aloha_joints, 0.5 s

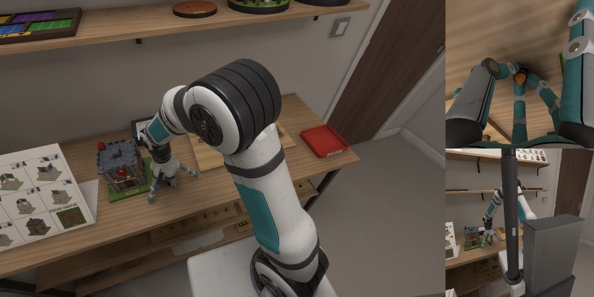R joints -28 24 114 1 43 11, 481 230 25, 0 1 -100, 96 30 0, 16, tips 0 -15 147, 96 -32 142, 10 14 147, -9 13 146, -96 -32 142. Torso joints 624. Base. Head -18 49. Camera 16 164 716, 62 -20 -76, -30 -95 0
[-0.494, 0.410, 1.988, 0.011, 0.742, 0.185, 0.10, 0.000, -0.015, 0.147, 0.096, -0.032, 0.142, 0.010, 0.014, 0.147, -0.009, 0.013, 0.146, -0.096, -0.032, 0.142, 0.624, 0.000, 0.000, 0.000, -0.309, 0.862]

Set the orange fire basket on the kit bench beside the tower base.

[-0.494, 0.411, 1.987, 0.011, 0.743, 0.185, 0.14, 0.000, -0.020, 0.147, 0.098, -0.032, 0.141, 0.012, 0.017, 0.147, -0.012, 0.016, 0.147, -0.098, -0.032, 0.141, 0.624, 0.000, 0.000, 0.000, -0.306, 0.861]
